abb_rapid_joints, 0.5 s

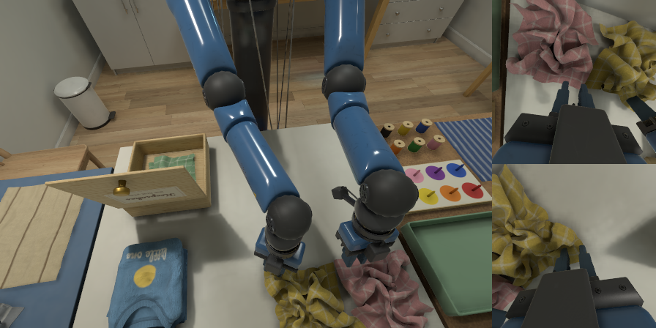R joints -16 51 38 -7 -83 47, 713 -64 15, 15 -8 -98, -51 -86 0, 22. L joints -10 47 55 -3 -90 15, 726 112 62, 21 2 -98, 9 -100 0, 22. Torso joints 589. Base. Camera 824 -124 609, -58 4 -81, 12 99 -4
T_ROB_R: MoveAbsJ [-15.8,51.2,38.4,-7.0,-82.6,46.8], vmax, fine, tool0;
T_ROB_R: g_MoveTo 21.7;
T_ROB_L: MoveAbsJ [-10.1,47.0,54.7,-3.1,-90.0,14.7], vmax, fine, tool0;
T_ROB_L: g_MoveTo 21.8;
Set_torso [588.6];
Set_base [0.0,0.0,0.0];

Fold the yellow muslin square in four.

T_ROB_R: MoveAbsJ [-15.9,50.8,38.7,-7.0,-82.3,46.4], vmax, fine, tool0;
T_ROB_R: g_MoveTo 8.7;
T_ROB_L: MoveAbsJ [-10.1,47.1,54.5,-3.0,-89.9,14.7], vmax, fine, tool0;
Set_base [0.0,0.1,0.0];
